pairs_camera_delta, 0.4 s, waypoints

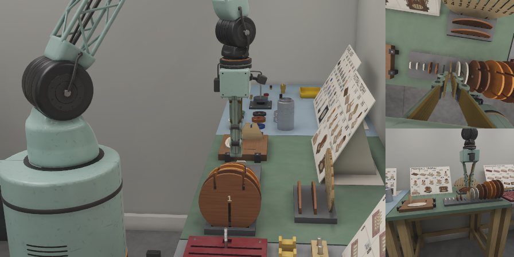R 126 57 1747, 3 96 28, -14 28 -95, 12. Base. Camera 700, -3 -95 -29

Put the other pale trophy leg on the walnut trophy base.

position x=+3 y=+51 z=+14 rotation rx=-0.6 ry=+0.0 rz=-0.2 | base forward=+0 left=+0 turn_left=+0.0
